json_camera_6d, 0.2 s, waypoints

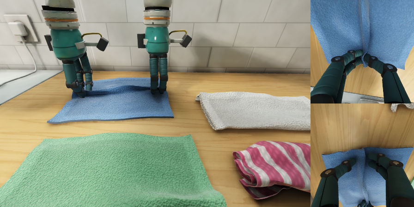R 3 -52 379, 0 85 52, 11 52 -85, 29, tips 0 -23 145, 12 22 146, -12 22 146. L -196 -37 358, -5 82 57, 12 57 -81, 1, tips 0 12 146, 12 -6 147, -12 -6 148. Base. Head 0 33. Camera 1064, 0 -84 -54
{"right": {"position": [0.003, -0.052, 0.379], "rotation": [0.993, -0.059, 0.098, 0.114, 0.520, -0.847], "gripper": 0.029, "thumb": [0.000, -0.023, 0.145], "index": [0.012, 0.022, 0.146], "middle": [-0.012, 0.022, 0.146]}, "left": {"position": [-0.196, -0.037, 0.358], "rotation": [0.991, -0.031, 0.128, 0.123, 0.567, -0.815], "gripper": 0.001, "thumb": [0.000, 0.012, 0.146], "index": [0.012, -0.006, 0.147], "middle": [-0.012, -0.006, 0.148]}, "base": [0.000, 0.000, 0.000], "head": [0.000, 0.576]}

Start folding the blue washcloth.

{"right": {"position": [0.004, -0.049, 0.381], "rotation": [0.994, -0.058, 0.097, 0.114, 0.519, -0.847], "gripper": 0.029, "thumb": [0.000, -0.024, 0.145], "index": [0.012, 0.021, 0.146], "middle": [-0.012, 0.022, 0.146]}, "left": {"position": [-0.196, -0.034, 0.359], "rotation": [0.991, -0.029, 0.129, 0.123, 0.564, -0.816], "gripper": 0.000, "thumb": [0.000, -0.003, 0.139], "index": [0.012, 0.006, 0.142], "middle": [-0.012, 0.007, 0.142]}, "base": [0.000, 0.000, 0.000], "head": [0.000, 0.576]}
